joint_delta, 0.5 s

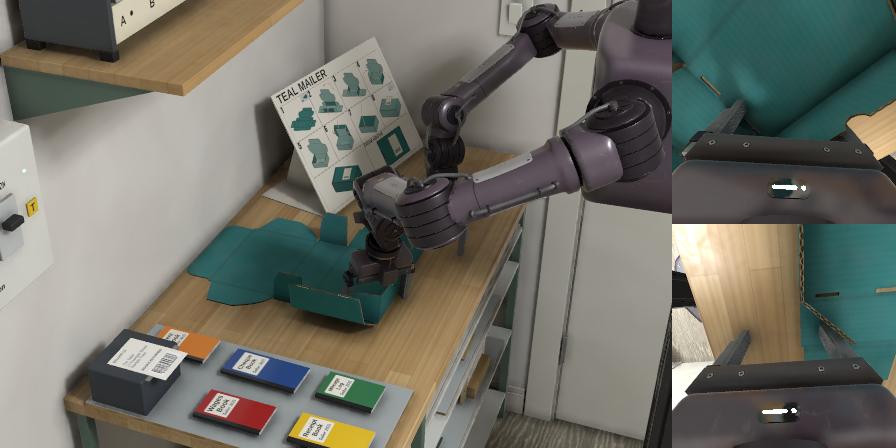R joints 66 46 -99 97 -57 -12 50, 424 -160 23, 1 18 -98, 100 -7 0, 99. L joints 67 23 -98 79 -58 -19 92, 493 53 15, 13 -11 -99, -75 -66 -2, 110. Torso joints 849. Base. Camera 47 1624 1199, 27 -81 -53, -95 -31 -1

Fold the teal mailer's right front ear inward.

R500391513443477487554501 L490498497483516516483501 T499 B500500500
